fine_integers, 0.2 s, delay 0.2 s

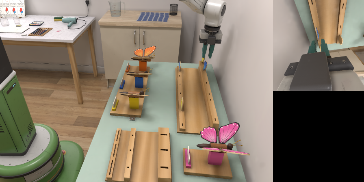R 950 119 154, 0 8 -100, -99 11 0, 20. Base. Camera 630 -910 638, -2 83 -56, 100 2 -2
94974,11945,15389,-20603,22962,839,1969,0,0,0

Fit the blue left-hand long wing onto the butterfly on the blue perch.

95022,12057,14474,-20610,22951,824,1969,-1,2,3
